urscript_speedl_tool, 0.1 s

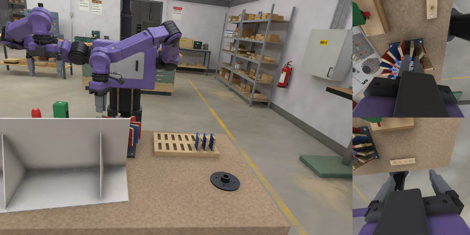R -523 226 952, 0 100 0, -98 0 -19, 94. L -289 346 922, 0 100 -1, 24 1 97, 15. Base. Camera 515, 4 36 93, 99 -10 0

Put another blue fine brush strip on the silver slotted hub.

speedl(in_tool([0.000, 0.000, 0.000, 0.00, 0.00, 0.00]), a=5) # right
rq_move(0) # right
speedl(in_tool([-0.232, 0.030, -0.007, 0.02, 0.00, -1.03]), a=5) # left
rq_move(214) # left
set_base([0.000, 0.000, 0.00])
